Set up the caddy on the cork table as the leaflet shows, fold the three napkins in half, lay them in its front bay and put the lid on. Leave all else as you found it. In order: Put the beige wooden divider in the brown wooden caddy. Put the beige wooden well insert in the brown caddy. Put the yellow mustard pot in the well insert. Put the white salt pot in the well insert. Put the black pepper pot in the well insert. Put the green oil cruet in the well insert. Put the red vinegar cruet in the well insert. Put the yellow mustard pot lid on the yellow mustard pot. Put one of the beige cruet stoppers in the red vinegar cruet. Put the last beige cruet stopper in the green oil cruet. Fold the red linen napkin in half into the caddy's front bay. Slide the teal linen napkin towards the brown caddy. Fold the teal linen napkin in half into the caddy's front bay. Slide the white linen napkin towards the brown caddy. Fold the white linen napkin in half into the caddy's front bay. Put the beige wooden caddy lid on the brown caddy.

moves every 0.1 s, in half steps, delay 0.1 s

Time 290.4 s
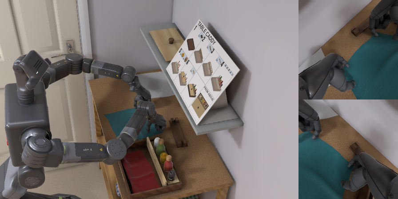C541 R512866616480598502587517547031t515514624i515577625m506544574r490540566l478539560e463818534 L496865660483598488402483493031t515486624i515424625m506456574r490460566l479461559e404807679

R514504500i499510500 L519502505
R511502498i499511500 L511502503
L506502501i499489500
Ri499511500 Li498489500
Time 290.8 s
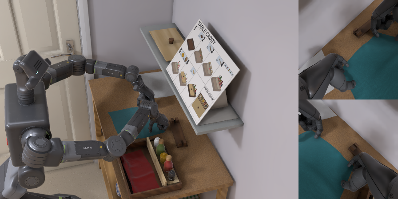C541 R514866616480598502587517547031t515514624i515578625m506544574r490540566l478539560e463817535 L499865661484598488402483493032t515486624i515422625m506456574r490460566l479461559e406807677

hold
R501504497 L502502499
hold
R501496497 L502496499i499491500
R501488497e504488500 L502488499
R498482497i499507500e510484494 L496480498502500499500
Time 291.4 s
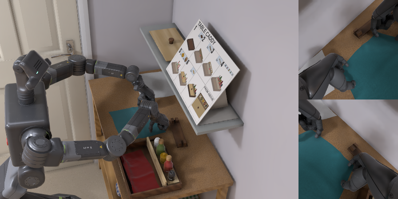C541 R514866616480598501587517547033t515514624i515582625m506544574r490540566l478539560e463816535 L499865661484598488402483493033t515486624i514418625m506456574r490460566l479461559e406807677

R491476496501500497500i500499500e512484485 L490476495i500498500
R479476492501500494500i501493500e513492475 L479476492502500496500i501507500
R469478491500498493500i501492500e514492470 L470478490503500493500i501509500
R460488489502498492500e514500465 L462486488505502490500
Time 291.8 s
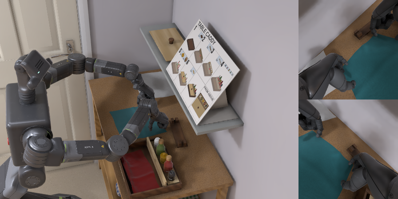C541 R512862616482598502587515547034t515514624i515584625m506544574r490540566l478539560e466814530 L497861661485598489402485492035t515486624i514416625m506456574r490460566l479461559e402805680

R456494490501500490500i500497500 L458496489505500490500
R453500489502500487500 L455500488505500490500
R450504488502500487500 L454504486504500488500
R453508489502498487500 L454506486504502488500
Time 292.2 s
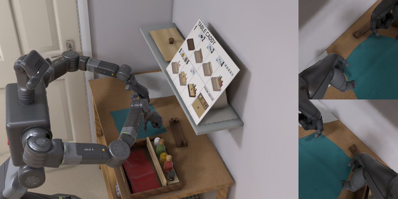C541 R505861614489599502588509547032t515514624i515580625m506544574r490540566l478539560e468815525 L491861659491599493401491492033t515486624i515420625m506456574r490460566l479461559e395805684

R459510490501500490500 L458510486505502490500
R466514491499500491500 L465512489505500492500
R474514492500500493500 L473514491503500493500
R482514494 L482512494
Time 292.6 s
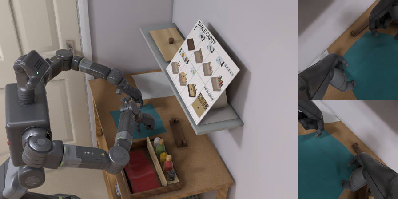C541 R497863612497600503588501547032t515514624i515579625m506544574r490540566l478539560e467820520 L482863657499600496400499492033t515486624i515420625m506456574r490460566l479461559e385806687

R488510496501500497500 L488512496501500497500
R493508497 L495508496
R496506498 L498506497
hold
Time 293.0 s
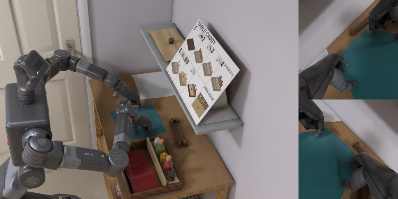C541 R495866612499600503588500547032t515514624i515579625m506544574r490540566l478539560e466822519 L481866656501600497400501493033t515486624i515420625m506456574r490460566l479461559e384806687

hold
hold
R499500498 L499500498
R499504498 L499504498
R499508498 L499508498
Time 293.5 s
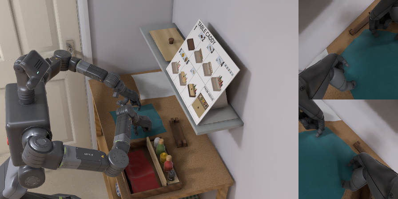C541 R495867612499600503588500547032t515514624i515579625m506544574r490540566l478539560e466822519 L481866657501600497400501493033t515486624i515420625m506456574r490460566l479461559e384807687

R499508498 L498508497
R499508498 Lt500497500i501504500
Lt500491499i501511499m500500498r500500498l500500498
Lt501484498i501517498m500500497r500500497
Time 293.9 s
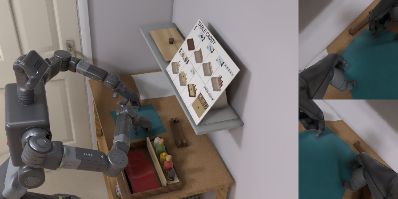C541 R495867612499600503588500547032t515514624i515579625m506544574r490540566l478539560e466822520 L481867656501600497400501493031t515485624i515422625m506456574r490460566l479461559e384807687

R500506496 Lt501487499i501512499m500500497l501500497
L500506500t501489499i500505499m500500497r500500497
Li500499500m500500497r500500497l501499498
Rt500500501 Lt500493500i499498501m500500497l500500498
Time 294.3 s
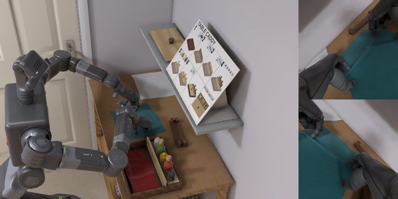C541 R495867612499600503588500547032t515515624i515580625m506544574r490540566l478539560e466822520 L480867656500600497400500492021t515482624i516435624m506456570r491460562l479461556e384807687

Lt500494500i499497501m500500497r499499498l500499498
hold
L502506499m500500501r500499500l500500501
Rt500499500 Lm500500502r500500502
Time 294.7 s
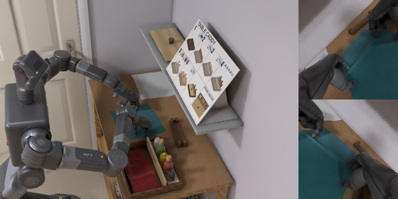C541 R495867612498600503588500547031t515515625i515579625m506544574r490540566l478539560e466822520 L480867656500600497400500492023t515482624i515432625m506457568r490459560l479460555e384807687

Rt500501500i500498500 Lm500500503l500501502
R501506497t500505500i500495500 Lt501488498i501505499r500500502
R501504497500500500500 L502504499t501482497i502511498m500500499r500499499l500500499
Ri500495500 L502502499t501478496i502514497m500500497r500499497l501499498
R502504499t500505499i500495500 L502502499t501482496i501511497
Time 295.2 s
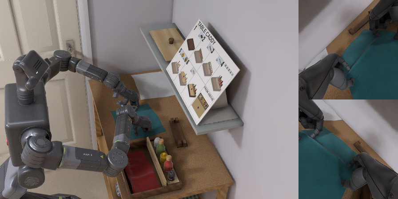C541 R495867612498600503588501547028t515516625i515575625m506544574r490540566l478539560e466822520 L480867657501600497400500492005t516469623i517441623m507457568r490459560l478460555e384807687

Rt500501499 Lt501489497i501508497m500500497r500499497l501499498
R501502497i500495500 L499500498t500494499i500506499m500500497r500499497l500499498
Rt500499500i500495500 L499500498t500495499
Ri500495500 L498502497t501494499i501506499m500499498l500499498
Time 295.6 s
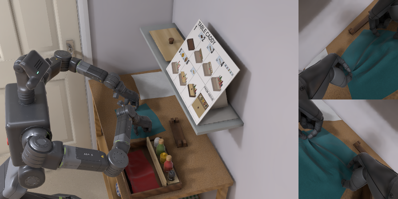C541 R495867612498600503588500547026t515517624i515572626m506543574r490540566l478539560e466822520 L481867656501600497400501493000t516461621i517447622m507457564r490458557l479459552e384807687

Ri500494500 Lt500492498i501508497r499499499
Ri500493500
R498504497i500493499 L497504499501500502500t501491498m500499499
Ri501491499 Li502509497
Ri501491499 Lt501491497
L497502499t501491497i502510497
Ri501491499 Li501511496
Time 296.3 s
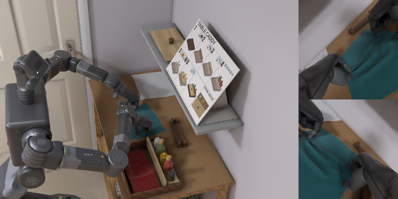C541 R496867612499600503588499547024t515516624i515567626m506543574r490540566l478539560e466822520 L481867657501600497400501493000t516460622i517446624m507455562r490457556l478458551e384807687

Ri501491499 Lt500490497
Ri501490499
Rt500507499i501490497r500500499 Lt501489496
R495504496t501515498i503484495m500500497r500500497l501500498 Li502512495
Rt501520496i503481493
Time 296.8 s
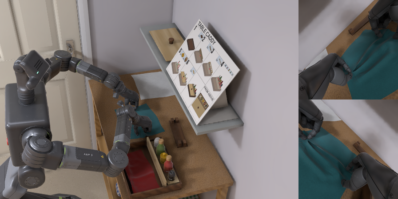C541 R496867612499600503588499547017t515520624i516559625m506544574r490540566l478539560e466822519 L481867656501600497400501493000t516460622i517446624m507455562r490457556l478458551e384807687

Rm500500497r500500497l501500497
Rt501511497i501492497m500500497r500500497
R499500498t500507499m500500497r500500497l501500497
Ri500496499m500500497r500500497
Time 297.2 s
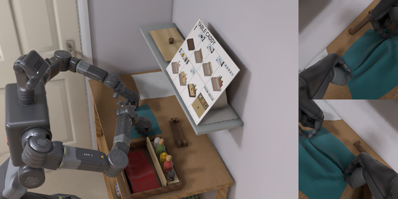C541 R495867612498600503588500547000t516534621i518544620m506544570r490540562l479539556e466822519 L481867656501600497400501493000t516460622i517446624m507455562r490457556l478458551e384807687

Rt501507499i501495499m500500497r500500497l500500498
Rt501509498i501493498m500500497l500500498
Ri502492497m500500497r500501497l500501498
Rt501510497i502490497m500500497l500501498
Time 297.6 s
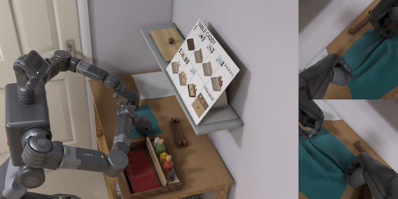C541 R495867612498600503588500547000t516535622i518545622m506544566r490540559l479539553e466822520 L481867656501600497400501493000t516460622i517446624m507455562r490457556l478458551e384807687

Rt501511497m500501498
Ri500490496r499501499l500501499
Rt502512497i502489495m500501499
Rt502513496i502488494r499501499l500501499
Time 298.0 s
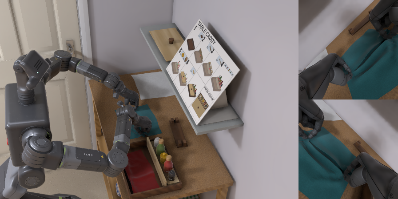C541 R495867612498600503588500547000t515535623i518544623m506545563r490541557l478541551e466822520 L481867656501600497400501493000t516460622i517446624m507455562r490457556l478458551e384807687

R500500496t502515496i503487494r500502499l500501499 L497502499
R500496496t502516495i502486493 L497500499
R501494497 L497496499
R501490497 L499492498
R499486498 L499488498
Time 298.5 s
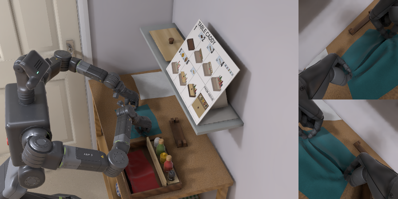C541 R495867612498600503588500547000t513535623i518543623m506545563r490543556l478542551e466822520 L481867657501600497400500493000t516460622i517446624m507455562r490457556l478458551e384807687

R496482498 L499484498
R498482497 L499480498
R499482498 L499480498
R499488498 L499486498
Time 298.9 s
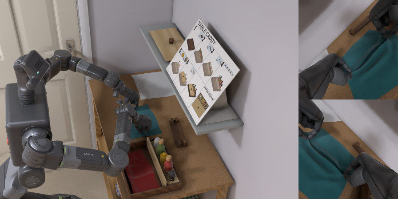C541 R495864612498600503588500547000t513535623i518543623m506545563r490543556l478542551e467821519 L481865657500600497400500493000t516460622i517446624m507455562r490457556l478458551e384806687

Ri501490495 L499492498
hold
Ri501490495
R499496498t503511496i500495497m500500502r500499502l500499501
Rt502500499i498508501m500499506r500498504l501499503
